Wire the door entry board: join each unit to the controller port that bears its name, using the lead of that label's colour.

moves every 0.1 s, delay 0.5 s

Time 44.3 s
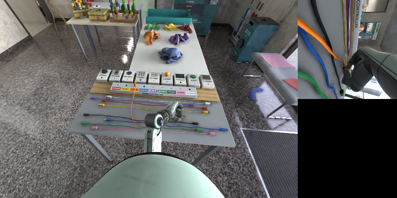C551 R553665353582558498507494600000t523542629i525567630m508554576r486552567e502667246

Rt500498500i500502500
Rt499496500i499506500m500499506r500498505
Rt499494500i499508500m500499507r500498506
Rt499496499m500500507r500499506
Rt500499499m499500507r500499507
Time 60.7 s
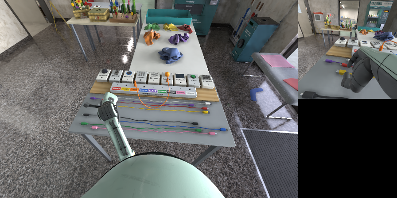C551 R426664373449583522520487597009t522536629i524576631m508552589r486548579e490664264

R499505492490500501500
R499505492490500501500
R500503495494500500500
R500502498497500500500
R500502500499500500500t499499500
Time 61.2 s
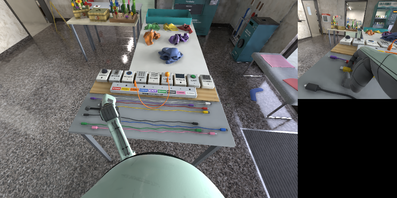C551 R423669371447583516515490598009t522536629i524576631m508552589r486548579e490664264

Rt499500500i500498500
Rt500504500i501495500
Ri501495500
R500502500i501495500
Ri500495500
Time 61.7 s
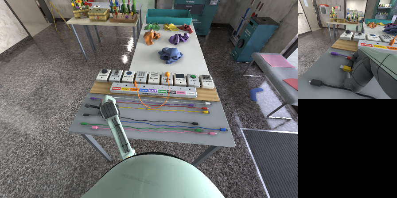C551 R423670369446584508515500599008t523537629i524576631m508552589r486548580e489663266

Rt500498499i500498499
Rt500501499i501496498m500500499r500500499
Rt500505498i501494497m500500496r500500496
hold
Rm500500496r500500496
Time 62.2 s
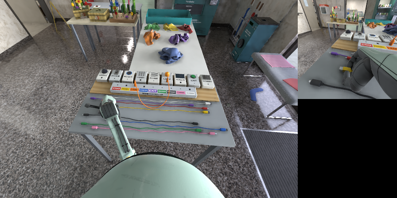C551 R423670369447584508514500599002t523540629i524570631m508552589r486548580e489663266

Ri501495498m500500496r500500497
Rm500500496r500500497
Rm500500496r500501497
R500500500t500507498i501493497m500500496r500501497
R503494501t501512495i502489494m500501497r500501497
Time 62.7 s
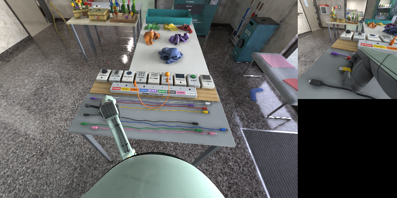C551 R423670369447584508514500599001t523540628i524568630m508552585r486549576e489663266

R507486502500500499500t501514494i502487493m500501498r500501497
R509479503500500493500t501509496i502490495m500501498r500501497
R509477505500500486500t500507497i501492496m500501498r500501498
R509478508499501483500t501509496i502491495r500501499
R510480509499501482500t501510495i502489494
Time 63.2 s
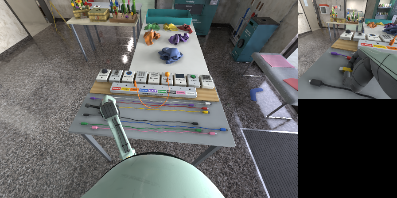C551 R424669369446584508515500599001t523540628i524568631m508553578r486550571e489663266

R511481511499500482500t501512494i502488493
R512483513499500482500t501514493i503486492
R512485514499501481500t501515493i503485491
R511487515499501481500t501513493i503486492
R511488515500500482500t501515493i501485491
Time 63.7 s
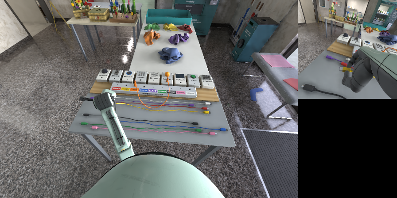C551 R430658372468594508515497599002t523540628i524568631m508554576r486551568e482658278

R512490516500500482500t502514494i500486492
R512492517499501482500t502509496i500490494m500500499r500501499
R511493518499501482500t501507496i497492495
R511494518500500482500t502510495i495491494
R512494518500500482500t502511495i499489494
